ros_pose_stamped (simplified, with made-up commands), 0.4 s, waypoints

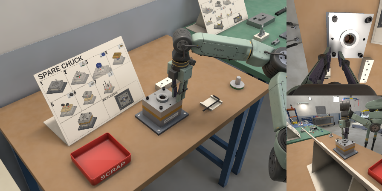R 709 5 118, 0 1 -100, 100 3 0, 21. Base. Camera 81 730 880, 59 -51 -63, -66 -75 -1
pose: {position: {x: 0.7085, y: 0.0046, z: 0.1181}, orientation: {x: -0.698, y: -0.716, z: -0.001, w: 0.003}}
gripper: {position: 0.0206}
base: {forward: 0.0000, left: 0.0000, turn_left: 0.000}

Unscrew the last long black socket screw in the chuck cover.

pose: {position: {x: 0.7079, y: 0.0039, z: 0.1191}, orientation: {x: -0.763, y: -0.646, z: -0.001, w: 0.003}}
base: {forward: 0.0001, left: -0.0001, turn_left: 0.000}
